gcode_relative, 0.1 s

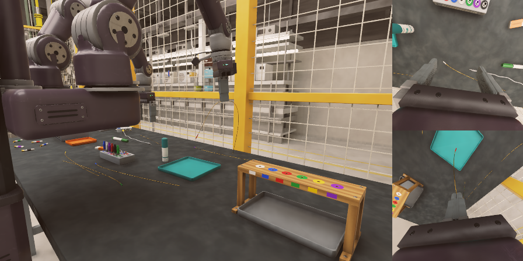R 477 -183 263, 7 -6 -100, 67 74 1, 0. L 455 244 158, 0 0 -100, 0 100 0, 94. Base. Camera -174 -625 295, 74 65 -19, 66 -75 -1

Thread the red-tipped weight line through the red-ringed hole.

T1 G91 G1 X-9.4 Y-25.1 Z8.9 A-0.3 B-0.4 C4.6 S2.0
